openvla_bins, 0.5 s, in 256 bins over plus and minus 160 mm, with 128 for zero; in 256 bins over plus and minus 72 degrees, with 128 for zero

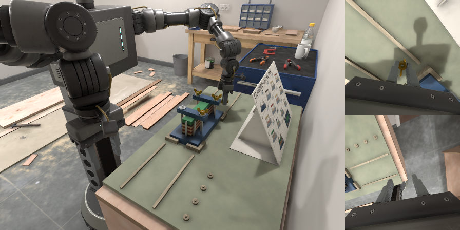R -160 101 486, 2 84 54, -63 43 -65, 50. L 285 -74 1102, 2 84 54, -6 54 -84, 20. Base. Camera 600, -2 -84 -54

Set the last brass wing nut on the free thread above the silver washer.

128 128 128 128 128 128 116 82 79 54 129 164 151 0 128 128 128
